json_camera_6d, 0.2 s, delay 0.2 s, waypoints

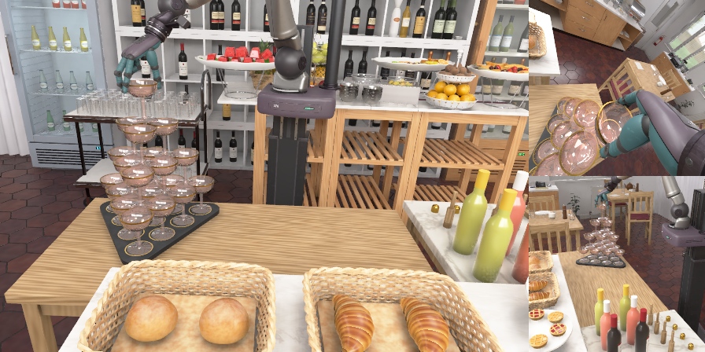R -336 -247 1066, -5 92 40, -73 24 -64, 84, tips 14 -3 125, 24 100 126, 6 92 126, -10 43 56, -22 42 51. Base. Camera 639, 4 -92 -39
{"arm": {"position": [-0.336, -0.247, 1.066], "rotation": [0.678, 0.321, -0.661, -0.734, 0.236, -0.637], "gripper": 0.084, "thumb": [0.014, -0.003, 0.125], "index": [0.024, 0.100, 0.126], "middle": [0.006, 0.092, 0.126], "ring": [-0.010, 0.043, 0.056], "little": [-0.022, 0.042, 0.051]}, "base": [0.000, 0.000, 0.000]}

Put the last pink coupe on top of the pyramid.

{"arm": {"position": [-0.336, -0.238, 1.071], "rotation": [0.678, 0.314, -0.665, -0.734, 0.239, -0.636], "gripper": 0.069, "thumb": [0.015, 0.013, 0.128], "index": [0.023, 0.094, 0.128], "middle": [0.006, 0.082, 0.125], "ring": [-0.010, 0.043, 0.056], "little": [-0.021, 0.040, 0.052]}, "base": [0.000, 0.000, 0.000]}
